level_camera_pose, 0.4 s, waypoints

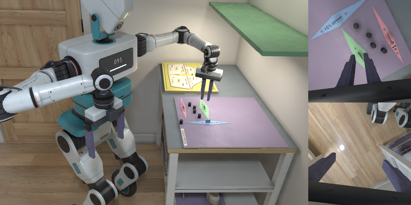R -150 629 769, 0 100 0, 62 0 79, 128. L 296 708 1275, 0 100 0, -92 0 39, 22. Base. Camera 795, 1 51 86, 100 -3 0
R462657442500600500562500579128 L574677569500600500408500539022 B500500500

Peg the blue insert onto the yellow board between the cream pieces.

L574677557500600500435500576022
